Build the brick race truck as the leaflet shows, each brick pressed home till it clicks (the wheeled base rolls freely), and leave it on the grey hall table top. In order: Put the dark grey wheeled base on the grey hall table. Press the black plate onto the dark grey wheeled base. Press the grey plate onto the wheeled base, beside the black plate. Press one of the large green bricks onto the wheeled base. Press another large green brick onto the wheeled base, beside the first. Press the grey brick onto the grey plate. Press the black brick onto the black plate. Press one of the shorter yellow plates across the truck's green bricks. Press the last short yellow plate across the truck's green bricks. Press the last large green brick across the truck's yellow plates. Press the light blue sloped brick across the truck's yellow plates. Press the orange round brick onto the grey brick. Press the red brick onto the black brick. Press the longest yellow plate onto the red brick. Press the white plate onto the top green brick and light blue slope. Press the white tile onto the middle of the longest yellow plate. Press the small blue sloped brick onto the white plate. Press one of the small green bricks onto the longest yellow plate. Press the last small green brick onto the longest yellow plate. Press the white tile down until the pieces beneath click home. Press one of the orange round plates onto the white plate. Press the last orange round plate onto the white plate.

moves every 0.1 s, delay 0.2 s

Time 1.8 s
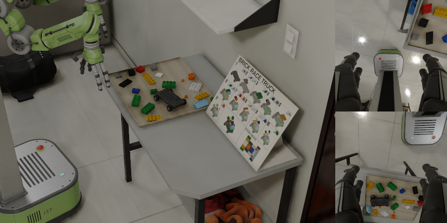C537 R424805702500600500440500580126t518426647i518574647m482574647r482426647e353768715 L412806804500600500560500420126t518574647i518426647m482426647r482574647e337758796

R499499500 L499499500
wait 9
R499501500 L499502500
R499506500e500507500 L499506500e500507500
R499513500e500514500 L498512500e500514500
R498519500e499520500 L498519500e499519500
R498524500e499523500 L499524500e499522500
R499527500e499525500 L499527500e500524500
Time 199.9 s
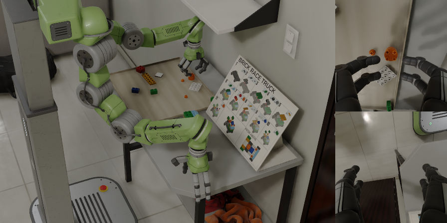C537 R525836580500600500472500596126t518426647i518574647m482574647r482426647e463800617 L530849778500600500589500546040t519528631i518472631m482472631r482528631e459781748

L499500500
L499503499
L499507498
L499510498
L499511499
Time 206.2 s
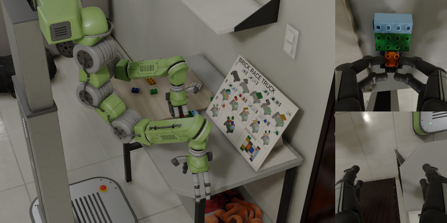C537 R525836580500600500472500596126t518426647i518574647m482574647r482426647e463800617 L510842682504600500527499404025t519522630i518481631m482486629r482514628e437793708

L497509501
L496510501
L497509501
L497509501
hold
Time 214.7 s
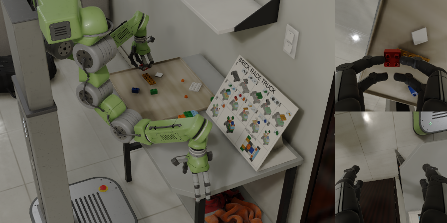C537 R525836580500600500472500596126t518426647i518574647m482574647r482426647e463800617 L470847786500600501570501428025t519522630i518481631m482487629r482513629e413797735

L531486448499508499500
L529488448499507499500
L527489447499507500500
L525491446499508500500
L522492445499508499500
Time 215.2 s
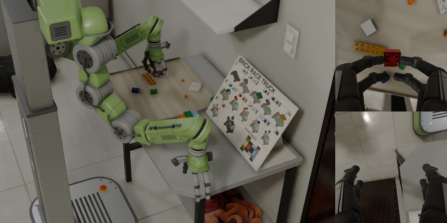C537 R525836580500600500472500596126t518426647i518574647m482574647r482426647e463800617 L487839758500600501559501419025t519522630i518481631m482487629r482513629e418794729

L518493445499508499500
L515494444499508500500
L513495443499507500500
L511495441499507499500
L507497441499508499500
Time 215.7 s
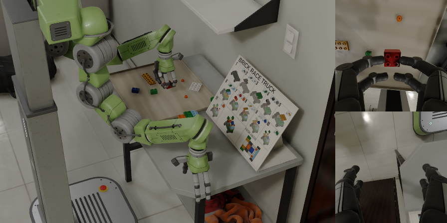C537 R525836580500600500472500596126t518426647i518574647m482574647r482426647e463800617 L499835725499600501546501411025t519522630i518481631m482487629r482513629e424792723

L505498440499508500500
L503499440499508500500
L502499441499507499500
L501500449499506499500e510502481
L500500460499505500500e509502484
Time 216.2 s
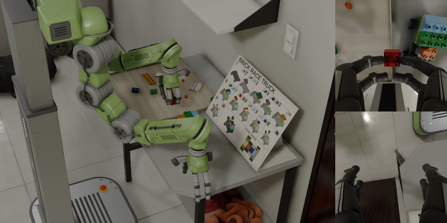C537 R525836580500600500472500596126t518426647i518574647m482574647r482426647e463800617 L502835696499600501534501406025t519522630i518481631m482487629r482513629e430791713

L499501474499504500500
L499500485
L499500493
hold
hold
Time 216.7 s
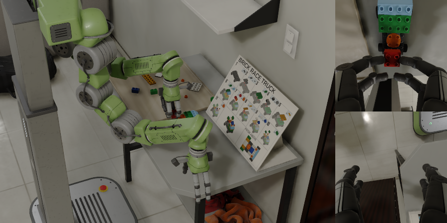C537 R525836580500600500472500596126t518426647i518574647m482574647r482426647e463800617 L502835680500600501527501404025t519522630i518481631m482487629r482513629e433792707

hold
L499501502
L499504503
L499506502
L499507501
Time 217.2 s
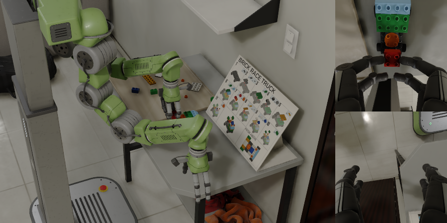C537 R525836580500600500472500596126t518426647i518574647m482574647r482426647e463800617 L502837680500600500527500404025t519522630i518481631m482487629r482513629e433792708

L499508501
L499508501
L499507501
L499505500
hold
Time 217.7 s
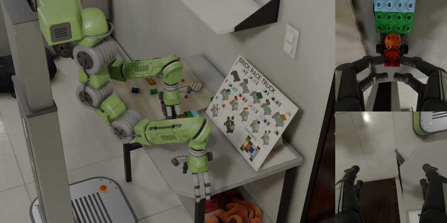C537 R525836580500600500472500596126t518426647i518574647m482574647r482426647e463800617 L502841680500600500527500404025t519522630i518481631m482487629r482513629e432794708

L499501501
L499502501
hold
L499502500
L499504500
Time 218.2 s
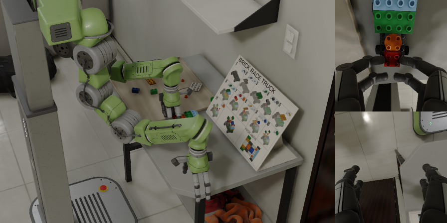C537 R525836580500600500472500596126t518426647i518574647m482574647r482426647e463800617 L503842680500600500527500404025t519522630i518481631m482487629r482513629e432795708

L498506501
L497508501500501500500
L497510501
L497510501
L497508501
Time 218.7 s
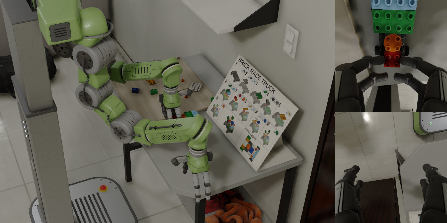C537 R525836580500600500472500596126t518426647i518574647m482574647r482426647e463800617 L503843680501600500527500404026t519522629i518480629m482487629r482513629e432796708

hold
hold
Li500506501
L497506501t500498500i500503501
L498503501t500501500i500501500
L498501501i500499500m500499500r500501500
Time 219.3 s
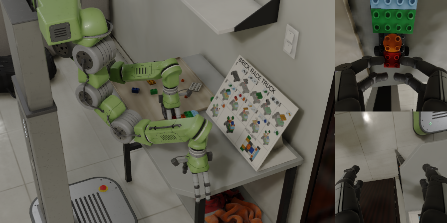C537 R525836580500600500472500596126t518426647i518574647m482574647r482426647e463800617 L503844680502600500527500404026t519522629i518480629m482487629r482513629e432796708

L498500501t500502500i500498500m500498500r500502500
Lt500503500i500497500m500497500r500503500
Lt500504500i500496500m500496500r500504500
Lt500505501i500495501m500490501r500510501
Lt500501501m500490501r500510501
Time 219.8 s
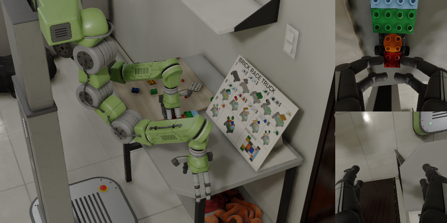C537 R525836580500600500472500596126t518426647i518574647m482574647r482426647e463800617 L502844680500600500527500404030t519525629i518478629m482485629r482515629e432796708

Lm500492501r500508501
L500498500t500498501i500499501r500505501
Lt500499501i500499501m500498501
hold
hold
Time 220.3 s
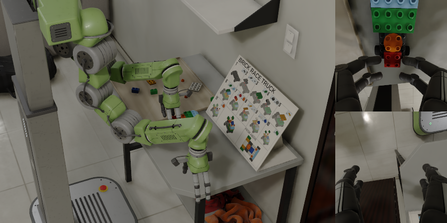C537 R525836580500600500472500596126t518426647i518574647m482574647r482426647e463800617 L503843680500600500527500404036t519527630i518474630m482475630r482525630e432796708

hold
L498498501
L499495501
L499490501
L499487501t500501500m500499500
L497490505500497500500
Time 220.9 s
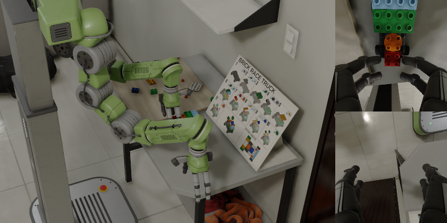C537 R525836580500600500472500596126t518426647i518574647m482574647r482426647e463800617 L503841680500600500527500404037t519526631i518474631m482474631r482526630e432795708

L496494512500494500500
L493497523500488500500
L491499534500483500500
L487501547500476500500
L485502557500471500500
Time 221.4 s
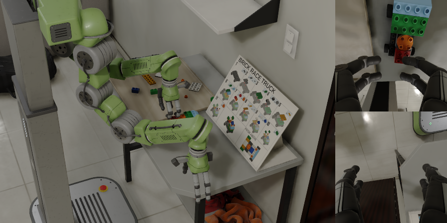C537 R525836580500600500472500596126t518426647i518574647m482574647r482426647e463800617 L500838689500600500542500409037t519527631i518474631m482473631r482526630e429795712

L483504561500469500500
L484505562500469501500
L484506562501469501500
L484507562501468501500
L483508562501468500500
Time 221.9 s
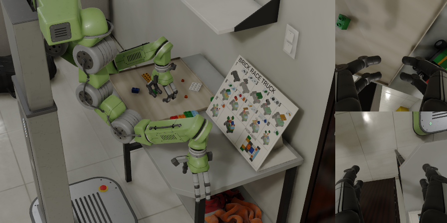C537 R525836580500600500472500596126t518426647i518574647m482574647r482426647e463800617 L492840721500600499584499445037t519527631i518474631m482473631r482526630e418800722

L484508562501468500500
L483509562501468501500
L484509562501469501500
L484509563501469500500
L484509561501469500500
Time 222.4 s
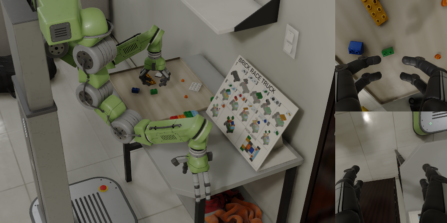C537 R525836580500600500472500596126t518426647i518574647m482574647r482426647e463800617 L483845753500600499600500501037t519527631i518474631m482473631r482526630e414803728

L486509553501473500500
L489507541501479500500
L492505528501486501500
L495503517501492501500
L498501508501496500500
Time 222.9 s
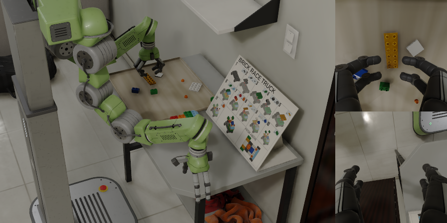C537 R525836580500600500472500596126t518426647i518574647m482574647r482426647e463800617 L477849778500600499590500543037t519527631i518474631m482473631r482526630e416804735

hold
hold
hold
hold
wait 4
L499504498
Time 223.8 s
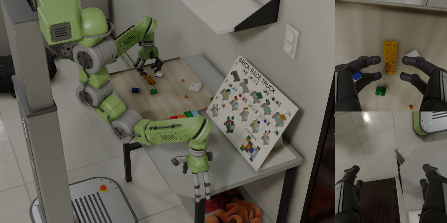C537 R525836580500600500472500596126t518426647i518574647m482574647r482426647e463800617 L476850780500600500589500547037t519527631i518474631m482473631r482526630e416804736

L499508497
L499513498
L499517500
L500517500
L499514500t500496500i500503500m500503500r500497500
L499508500t500494500i500505500m500508500r500495500
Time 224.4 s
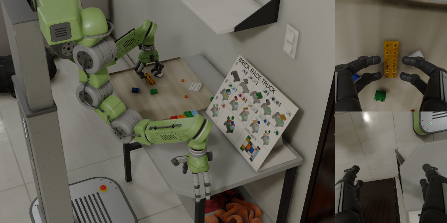C537 R525836580500600500472500596126t518426647i518574647m482574647r482426647e463800617 L476856779500600500589500546037t519527631i518474631m482473631r482526630e415807735

L499504500i500505500m500507500
Li500505500r500495500
L499500500t500498500i500505500m500505500r500495500
Lt500503500i500501500m500501500r500499500
Lt500501499i500503498m500504498r500497498
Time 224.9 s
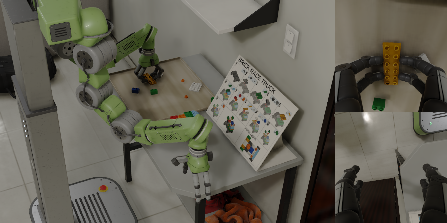C537 R525836580500600500472500596126t518426647i518574647m482574647r482426647e463800617 L477859779500600500589500547027t519522631i518479631m482479631r482522631e415807735

Lt500499498i500505497m500506497r500495497
hold
Lm500505498
Li500505498r500494498
Lt500498499m500506497r500493497
Lt500497499i500506498m500507497r500492497
Li500507497m500508497r500491497
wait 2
L499499501
L499496501
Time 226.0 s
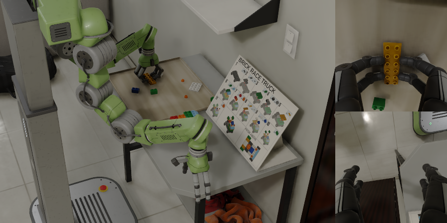C537 R525836580500600500472500596126t518426647i518574647m482574647r482426647e463800617 L477859779500600500589500547026t519522630i518480630m482480630r482522630e415807734

L499491500r500491496
L500488499
L501487495
L502487489500501500500
L505486478500502500500
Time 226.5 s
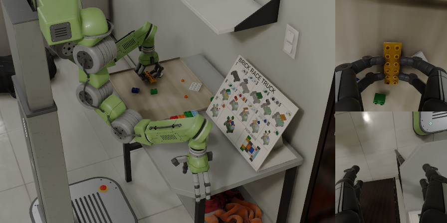C537 R525836580500600500472500596126t518426647i518574647m482574647r482426647e463800617 L477854778500600500589500546026t519522630i518481630m482481630r482522631e415806734

L509484467500502500500
L513482454500503500500
L516481444499503500500
L517482440499504500500
L517485439499504500500
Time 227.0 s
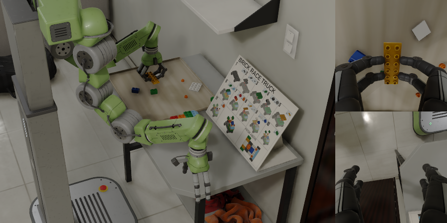C537 R525836580500600500472500596126t518426647i518574647m482574647r482426647e463800617 L483846759500600501591499542026t519522630i518481630m482481630r482522631e415805729

L518487440499504500500e509491489
L518489440499503500500e511489489
L518491439499503500500e515491488
Re500501500 L517494439499504500500e516491486
L517495439499504500500e519493485
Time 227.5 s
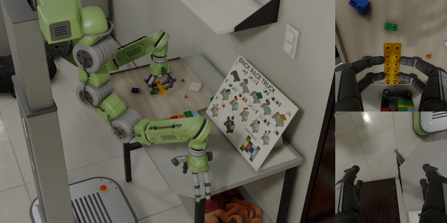C537 R525836580500600500472500596126t518426647i518574647m482574647r482426647e463800617 L493840726500600501593500536026t519522630i518481630m482481630r482522631e420800723

L518495440499504499500e523495483
L517497440499504499500e524495480
L517498441499504500500
L514499449499503500500
L511500460498502499500
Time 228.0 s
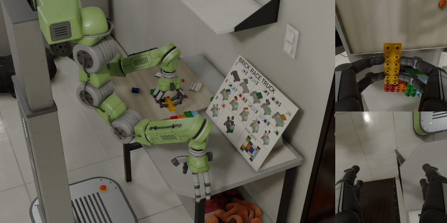C537 R525836580500600500472500596126t518426647i518574647m482574647r482426647e463800617 L503838694499600501596500529026t519522630i518481630m482481630r482522631e431796713

L507501474
L504501485499501499500
L502500493
hold
hold
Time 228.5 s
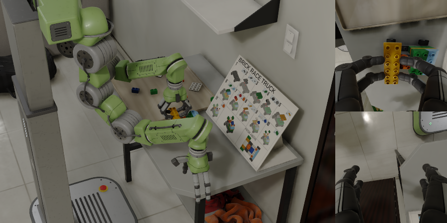C537 R525836580500600500472500596126t518426647i518574647m482574647r482426647e463800617 L507839681500600500596500527026t519522630i518481630m482481630r482522631e437795707

hold
hold
hold
L499499502
hold
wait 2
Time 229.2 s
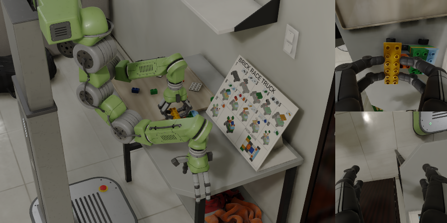C537 R525836580500600500472500596126t518426647i518574647m482574647r482426647e463800617 L507839681500600500596500527026t519522630i518481630m482481630r482522631e437795707

L497501499
L497502499500500499500
L497502499
L498502500
hold
L499501501
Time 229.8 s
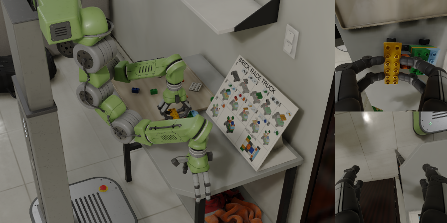C537 R525836580500600500472500596126t518426647i518574647m482574647r482426647e463800617 L506839680501600500596499527026t519522630i518481630m482481630r482522631e436796707

L500501501
L499502501
L499502500
L499503500
L498505500
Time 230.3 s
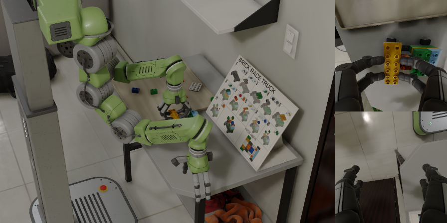C537 R525836580500600500472500596126t518426647i518574647m482574647r482426647e463800617 L506841681501600500596499527026t519522630i518481630m482481630r482522631e436797707

L497508500
L497510501t500496498i500506498
L498509501
hold
hold
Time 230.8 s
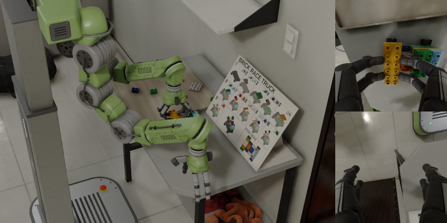C537 R525836580500600500472500596126t518426647i518574647m482574647r482426647e463800617 L506842681502600500596498527026t519523630i518481629m482481630r482522630e435797707

hold
hold
hold
hold
L497505500t500497499i500504499m500505498r500492497
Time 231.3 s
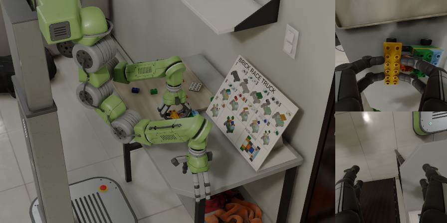C537 R525836580500600500472500596126t518426647i518574647m482574647r482426647e463800617 L507842681502600500596498527026t519523629i518481629m482481629r482522630e435797707

L497503500t500499500i500502500m500502500r500497499
L498501500t500501500i500499500m500499500r500501500
L498499500t500502500
L498498500t500503500i500498500m500498500r500502500
Lt500503500i500497500m500497500r500503500
